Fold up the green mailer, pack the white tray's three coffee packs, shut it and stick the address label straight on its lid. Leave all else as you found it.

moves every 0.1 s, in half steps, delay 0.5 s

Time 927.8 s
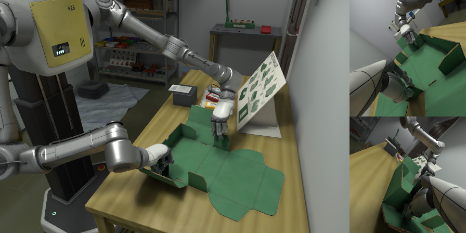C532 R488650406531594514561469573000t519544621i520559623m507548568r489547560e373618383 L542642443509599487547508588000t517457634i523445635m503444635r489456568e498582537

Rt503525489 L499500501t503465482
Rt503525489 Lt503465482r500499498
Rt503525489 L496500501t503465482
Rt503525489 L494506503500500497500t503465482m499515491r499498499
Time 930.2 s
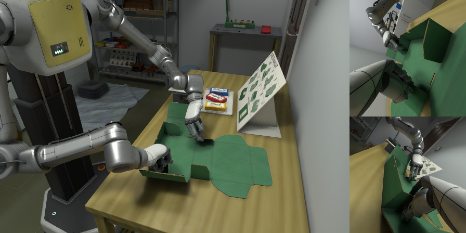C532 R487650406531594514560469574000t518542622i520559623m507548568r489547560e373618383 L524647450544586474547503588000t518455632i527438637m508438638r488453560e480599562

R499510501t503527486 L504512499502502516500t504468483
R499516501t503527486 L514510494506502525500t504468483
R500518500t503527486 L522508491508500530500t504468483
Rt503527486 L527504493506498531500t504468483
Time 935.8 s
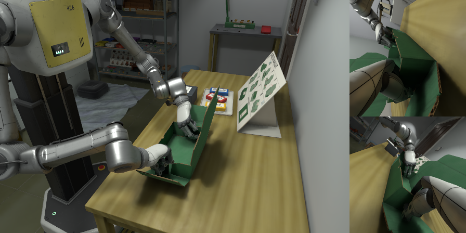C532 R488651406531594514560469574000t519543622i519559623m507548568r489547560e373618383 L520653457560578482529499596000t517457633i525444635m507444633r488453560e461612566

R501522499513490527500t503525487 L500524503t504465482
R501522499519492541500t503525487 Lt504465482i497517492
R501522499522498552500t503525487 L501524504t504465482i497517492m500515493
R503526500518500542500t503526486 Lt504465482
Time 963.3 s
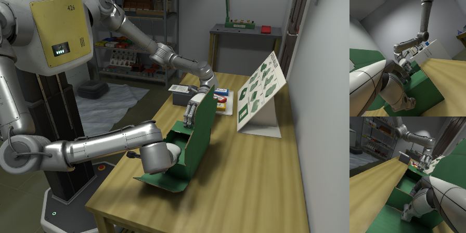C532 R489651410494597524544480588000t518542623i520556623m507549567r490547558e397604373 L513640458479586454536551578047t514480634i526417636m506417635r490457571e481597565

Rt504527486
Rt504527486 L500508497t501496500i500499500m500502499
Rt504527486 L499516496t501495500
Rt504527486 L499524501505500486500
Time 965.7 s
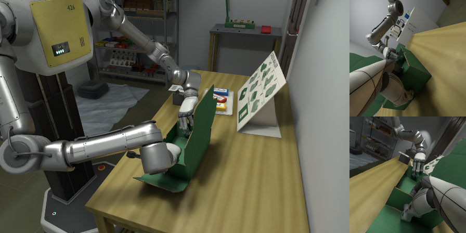C532 R489651410494597525544480588000t518542623i520556623m507549567r490547558e397604373 L515649460527590467547517586012t517459632i525431634m507431633r489455564e475597574

Rt504527486 L497500494t500480492i499506499m500507498
Rt504527486 L497506494500502503500t501479491i499507498m500508497
Rt504527486 L497514494499502507500t501477490i499508497m500510496
Rt504527486 L497522494502500513500t501476489i499508497r500500499
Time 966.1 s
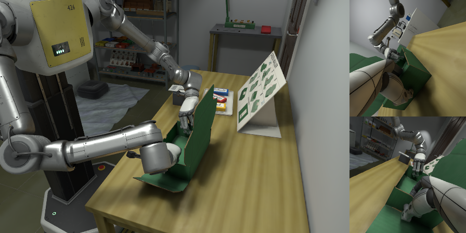C532 R489651410494597525544480588000t518542623i520556623m507549567r490547558e397604373 L515649460526590465548519586006t517458632i525436634m506435633r489455564e475597574

Rt504527486 L496528493506500517500t501474488i499508497
Rt504527486 L496532493510500521500t503474488i498511496m499511495
Rt504527486 L496534493512500525500t503473488m499511495
Rt504527486 L494534494513500527500t503472487i498511496m499511495r500501500
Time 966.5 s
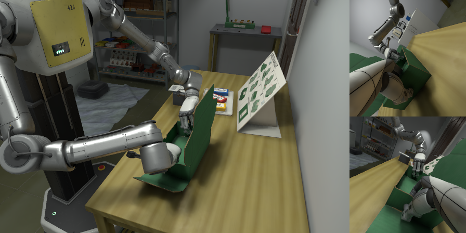C532 R489651410494597525544480588000t518542623i520556623m507549567r490547558e398604373 L515649460525590465548520585004t518457632i525437634m507436633r489454563e476597574

Rt504527486 L493534496513500527500t503470485i499511495r500501500
Rt504527486 L494530497512500522500t504468484i499511495m500511494
Rt504527486 L493522499t504467483i498511495m500511494
Rt504527486 L493518499t504467483i498511495
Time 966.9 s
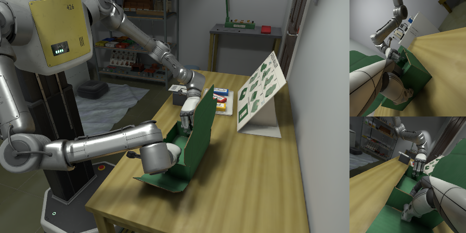C532 R489651410494597525544480588000t518542623i520556623m507549567r490547558e398604374 L515649460517593467546522586004t517458633i525438634m506438633r489453561e479595571

Rt504527486 Lt504467483
Rt504527486 Lt504467483
Rt504527486 Lt504467483
Rt504527486 Lt504467483
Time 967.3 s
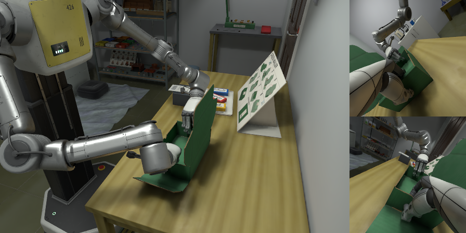C532 R489651410494597525544480588000t518542623i520556623m507549567r490547558e398604374 L514649460509595472545522587004t517460633i525440634m506439633r489453560e482593569

Rt504527486 L493524499504498513500t504467483
Rt504527486 L496530499504498515500t504467483
Rt504527486 L496534499507500518500t504466483
Rt504527486 L494536500512498525500t504466483
Rt504527486 L494538500513498529500t504466483
Rt504527486 L496538501515498531500t504465483
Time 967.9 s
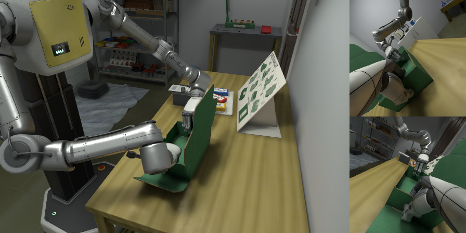C532 R489651409494597525544480588000t518542623i520556623m507549567r490547558e398604373 L514649460507596472545522587004t517460633i525440633m506439633r489453560e482593568

Rt504527486 L494538503515498531500t504465483r500500501
Rt504527486 L494538503515498531500t504465483
Rt504527486 L496530501t504464483
Rt504527486 L496520501507498518500t504464482
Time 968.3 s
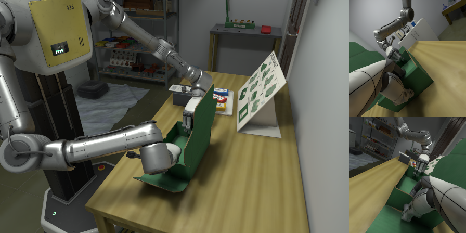C532 R489651409494597525544480588000t518542623i520556623m507549567r490547558e398604374 L514648460501597475544522587004t517461634i525441633m506440633r489453559e484592566

Rt504527486 L496518501t504464482
Rt504527486 L496518501506498514500t504464482
Rt504527486 Lt504464482
Rt504527486 Lt504464483
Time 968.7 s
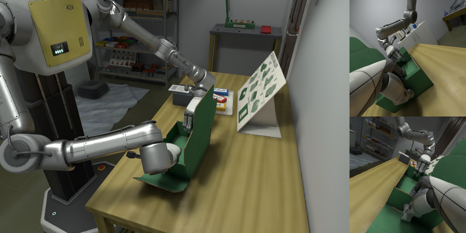C532 R489651409494597525544480588000t518542623i520556623m507549567r490547558e398604374 L514648460493597479542522588004t517462634i524441633m506441632r488453559e486591564

Rt504527486 Lt505462481i498512495m500512494
Rt504527486 L496526501506498517500t505462481
Rt504527486 L496536501507498518500t505462482m499512494
Rt504527486 L496540501510498521500t505461481
Rt504527486 L497542503513498527500t505461481
Rt504527486 L497542503512498528500t505461481
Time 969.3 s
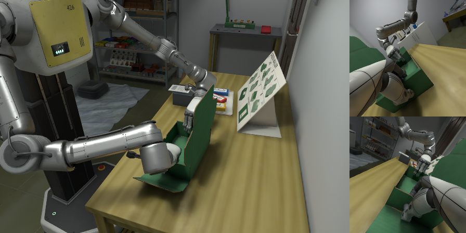C532 R489651409494597525544480588000t518542623i520556623m507549567r490547558e398604374 L514648460493597479542522588004t517462634i525441633m506441632r488453559e486591564

Rt504527486 L499542504512496528500t505460481
Rt504527486 L497542506513496527500t505460481
Rt504527486 L497542506513496527500t505459480
Rt504527486 Lt505459480
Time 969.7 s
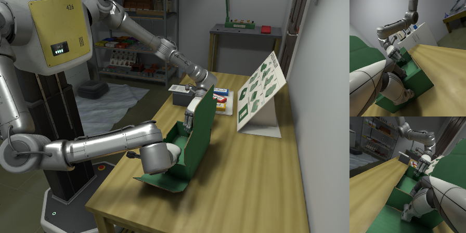C532 R489651409494597525544480588000t518542623i520556623m507549567r490547558e398604374 L514647459490597480541523588004t516463634i524442633m507442633r488453559e487591562

Rt504527486 Lt505459480
Rt504527486 L499542504510498524500t505459480
Rt504527486 Lt505459480
Rt504527486 L497542506510496524500t505459480
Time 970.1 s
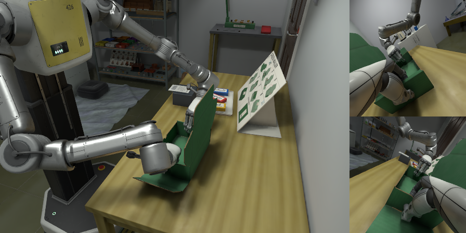C532 R489651409494597525544480588000t518542623i520556623m507549567r490547558e398604374 L513647459486597482541522589004t516464635i524443633m506443633r488453559e488590561

Rt504527486 Lt505459480
Rt503524488i504480487 Lt505459480
R493524499t501511495i502490495r500500501 Lt505459480
R493520499t500499500i500499500m500500501r500500501 Lt505459480
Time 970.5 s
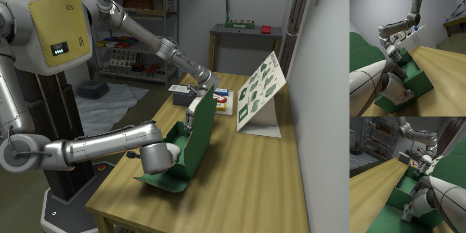C532 R489651409494597525544480588000t518542623i520556623m507549567r490547558e398604374 L513647459485597482541523588004t516464635i524443633m506443633r488453558e488590560

R493518499i499500500m500500501r500500501 Lt505459480
R493514499t500499500i499501500m500500501r500500501 Lt505459480
R494512497t500499500m500500501 Lt505459480
R494508497t500498500i500501499 Lt505459480
R490476504493512499500t499495500i499506499m500499502r500499502 Lt505459480
R482430516480530495500t499493499i498511499m500498506r500498504e439516485 Lt505459480
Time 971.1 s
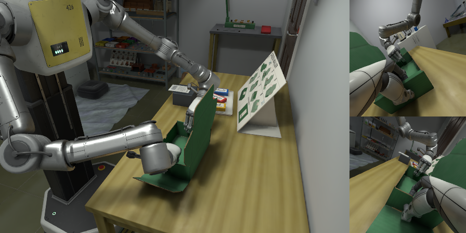C532 R489651410493596525544480587000t518541623i520557623m507549567r490547558e398604374 L513647459485597482541523589004t516464635i524443633m506443633r488453558e488590560

R479398524473538491500t499494499i499509500m500498509r499499507e440516487 Lt505460480
R479392527473538488500i499505501m500499508r499499507e460510492 Lt505460480
R486424520483528492500i500501501m499500506r500499506 L493542507t505460480
R496470507494512497500r500498504 Lt505460480
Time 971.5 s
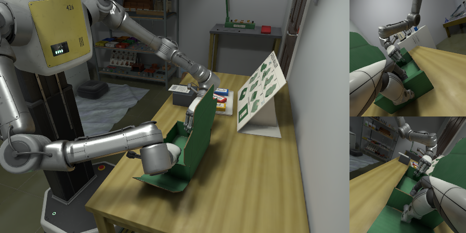C532 R488650410492596525545481587000t518539623i520559623m507549567r490547559e396604373 L513647459485597482541523589004t516464635i524443633m506443633r488453558e488590560

Rt500501500m500500502r500499503 Lt505460480
Lt505460480
Rr500500501 Lt505460480
Lt505460480
